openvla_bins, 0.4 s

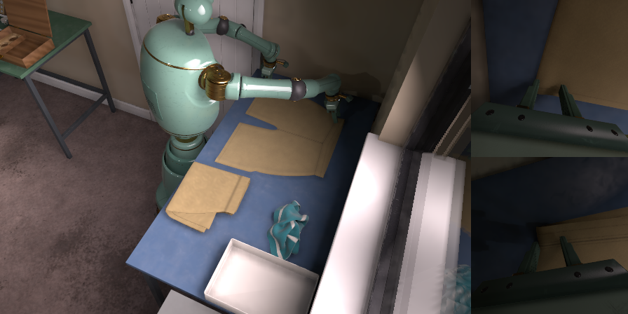R 507 -198 1854, 31 70 64, -41 71 -58, 41. L 179 -407 2031, 0 64 77, -41 70 -58, 40. Base. Camera 1338, 0 -63 -77

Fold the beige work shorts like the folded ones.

130 131 130 128 128 128 95 128 130 130 128 128 128 92 128 128 128
